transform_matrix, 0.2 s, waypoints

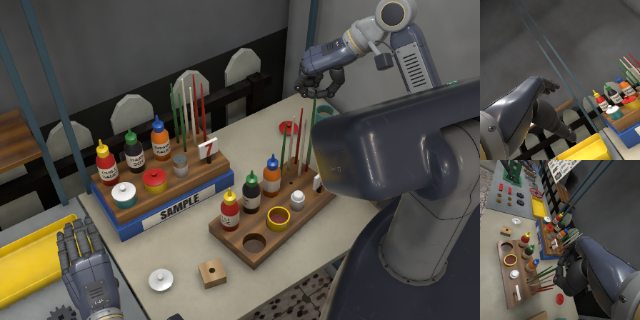R 373 -425 325, 7 6 -100, 81 57 9, 0, tips 17 36 106, 19 51 108, 6 44 69, -9 40 61, -20 39 55. L 507 79 254, 75 -43 -50, -43 25 -87, 96, tips 15 12 123, 21 -106 124, 4 -106 125, -13 -107 122, -28 -104 102. Base. Camera 2 336 1070, 39 -54 -75, -81 -59 0
right matrix: -0.577 0.813 0.070 0.373 0.816 0.574 0.064 -0.425 0.012 0.094 -0.995 0.325; gripper: 0.000; thumb: 0.017 0.036 0.106; index: 0.019 0.051 0.108; middle: 0.006 0.044 0.069; ring: -0.009 0.040 0.061; little: -0.020 0.039 0.055
left matrix: -0.501 -0.431 0.750 0.507 -0.865 0.251 -0.434 0.079 -0.001 -0.867 -0.499 0.254; gripper: 0.096; thumb: 0.015 0.012 0.123; index: 0.021 -0.106 0.124; middle: 0.004 -0.106 0.125; ring: -0.013 -0.107 0.122; little: -0.028 -0.104 0.102
base: 0.000 0.000 0.000

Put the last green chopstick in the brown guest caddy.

right matrix: -0.686 0.725 0.072 0.397 0.728 0.682 0.072 -0.419 0.003 0.102 -0.995 0.298; thumb: 0.018 0.041 0.104; index: 0.020 0.046 0.105; middle: 0.006 0.044 0.070; ring: -0.009 0.040 0.062; little: -0.019 0.038 0.055
left matrix: -0.502 -0.431 0.750 0.508 -0.865 0.251 -0.435 0.079 -0.001 -0.867 -0.498 0.254
